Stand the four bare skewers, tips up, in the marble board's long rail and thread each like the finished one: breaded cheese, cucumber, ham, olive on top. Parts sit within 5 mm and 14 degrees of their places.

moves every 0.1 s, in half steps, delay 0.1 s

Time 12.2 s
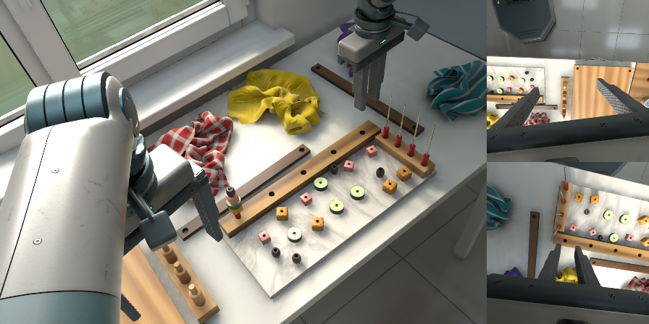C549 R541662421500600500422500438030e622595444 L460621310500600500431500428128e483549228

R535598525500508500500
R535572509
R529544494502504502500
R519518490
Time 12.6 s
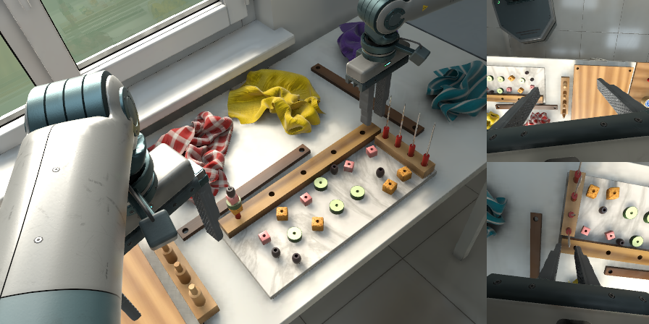C549 R546677425500600500419500441030e627606447 L460621311500600500431500428128e483549228

hold
R504500497500500500500
hold
hold
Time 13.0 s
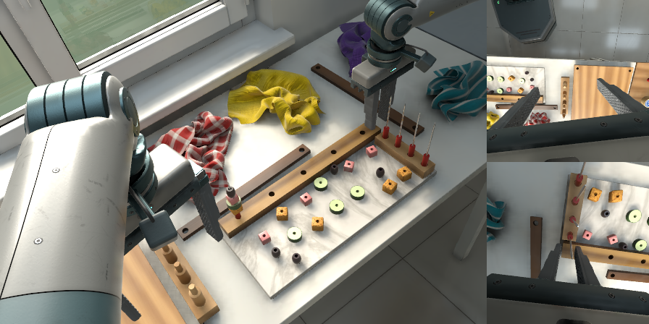C549 R547679424500600500419500442030e629608447 L460621310500600500431500428128e483549228

hold
hold
hold
R502496498
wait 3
R508504487
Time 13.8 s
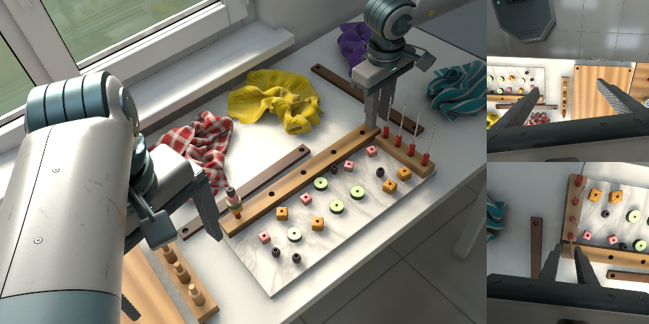C549 R548679424500600500419500442030e629607447 L460621311500600500431500428128e483549228

R515512478
R522518469
R525518467
R520514474
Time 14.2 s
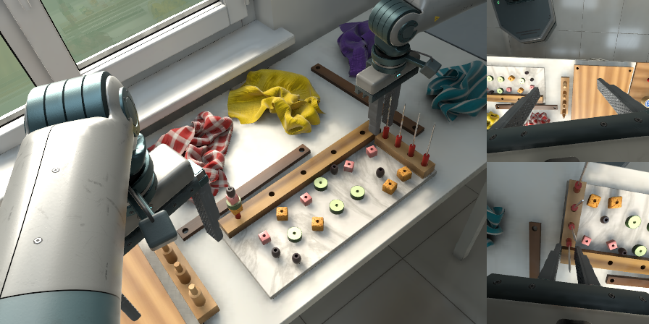C549 R550681420500600500419500442030e630608447 L460621311500600500431500428128e483549228

R515508482
R507504491
hold
hold
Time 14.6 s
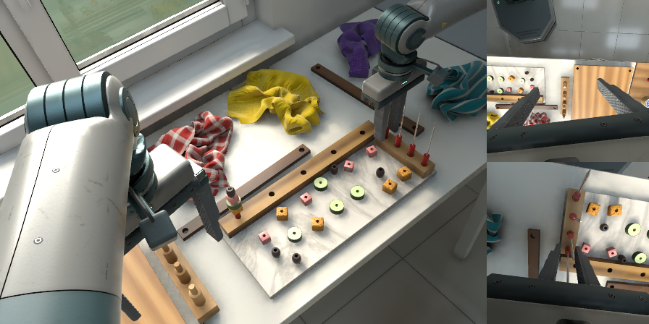C549 R552683418500600500419500442030e631609448 L460621311500600500431500428128e483549228

R502498498500500500470
hold
hold
hold
